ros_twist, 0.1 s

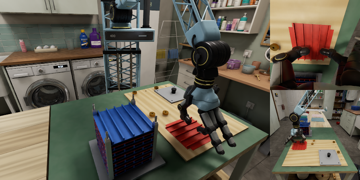R 798 280 43, 1 0 -100, 91 41 1, 30, tips 0 -28 158, 30 124 157, 0 25 160, -30 124 157. Base. Camera 1213 17 413, -89 7 -44, 7 100 1

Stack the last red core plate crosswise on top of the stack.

twist: {linear: {x: 0.001, y: 0.001, z: -0.074}, angular: {x: 0.00, y: 0.00, z: 0.00}}
gripper: {position: 0.030}
thumb: {thumb_x: 0.000, thumb_y: 0.000, thumb_z: 0.000}
index: {index_x: 0.000, index_y: 0.000, index_z: 0.000}
middle: {middle_x: 0.000, middle_y: 0.000, middle_z: 0.000}
ring: {ring_x: 0.000, ring_y: 0.000, ring_z: 0.000}
cmd_vel: {linear: {x: 0.000, y: 0.000}, angular: {z: 0.00}}
